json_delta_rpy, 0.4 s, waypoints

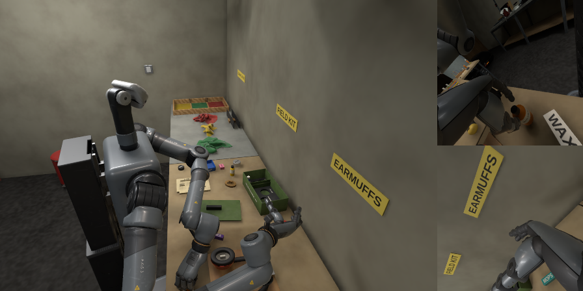R 497 -320 1106, 51 86 4, 81 -46 -36, 96, tips 17 -13 122, 29 106 123, 6 107 125, -18 107 121. L 137 -296 879, -2 0 -100, 83 56 -2, 21, tips 16 -21 123, 26 -71 125, 6 -44 75, -13 -41 67. Base. Camera 28 -810 1709, 36 80 -48, 91 -42 -1

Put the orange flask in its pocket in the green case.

{"right": {"position": {"x": 0.0, "y": 0.4, "z": 0.0}, "thumb": {"thumb_x": 0.0, "thumb_y": 0.1, "thumb_z": 0.0}, "index": {"index_x": 0.0, "index_y": -0.1, "index_z": 0.0}, "middle": {"middle_x": 0.0, "middle_y": -0.1, "middle_z": 0.0}, "ring": {"ring_x": 0.0, "ring_y": -0.1, "ring_z": 0.0}}, "left": {"position": {"x": 0.6, "y": 0.6, "z": -4.6}, "rotation": {"roll": -0.1, "pitch": 0.0, "yaw": 0.0}, "grip": 0.05, "thumb": {"thumb_x": 0.0, "thumb_y": -10.2, "thumb_z": 0.0}, "index": {"index_x": -1.1, "index_y": 12.0, "index_z": -0.8}, "middle": {"middle_x": 0.0, "middle_y": -0.3, "middle_z": -0.4}, "ring": {"ring_x": -0.2, "ring_y": -0.1, "ring_z": -0.5}}, "base": {"forward": -0.1, "left": 0.0, "turn_left": 0.0}}
